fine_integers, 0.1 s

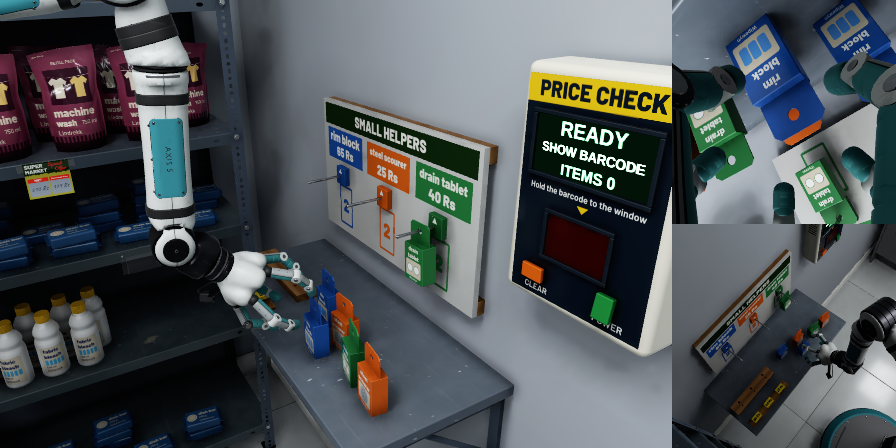R 564 -195 128, 73 -18 -66, 65 -16 75, 91, tips 0 -53 147, 51 -17 147, 31 43 146, -32 44 147, -51 -17 147. Base. Camera 119 -956 663, 54 74 -40, 80 -60 -3
56380,-19487,12771,18827,14802,6655,9109,0,-5328,14699,5146,-1653,14659,3144,4329,14644,-3170,4354,14652,-5125,-1657,14663,0,0,0

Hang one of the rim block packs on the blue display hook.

56372,-19083,11278,18838,14789,6653,9103,0,-5352,14702,5134,-1659,14654,3118,4369,14674,-3156,4325,14687,-5222,-1707,14658,18,-3,-1
